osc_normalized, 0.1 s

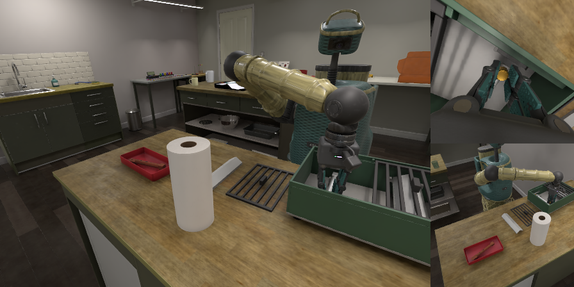R 714 194 93, 0 0 -100, 35 -94 0, 21. Camera 1271 288 453, -69 -60 -39, -64 76 -4

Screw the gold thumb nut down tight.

[0.000, 0.000, 0.000, 0.001, 0.001, -0.299, 1.00]
